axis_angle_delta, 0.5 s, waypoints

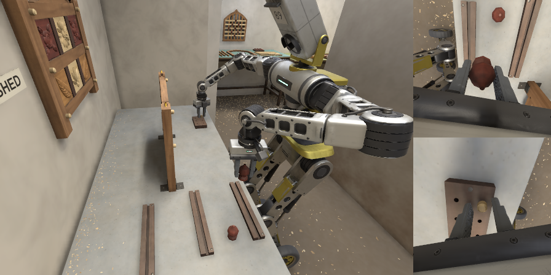R 344 -550 43, 0 0 -100, -94 -35 0, 32. L 356 270 222, 0 0 -100, 99 -17 0, 37. Base. Camera 602 776 695, -19 -83 -53, -98 20 3

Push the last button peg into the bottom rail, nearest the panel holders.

right position: 0.0 0.0 0.0; gripper: 0.0
left position: 0.0 0.0 0.1; gripper: 2.7
base: 0.0 0.0 0.0
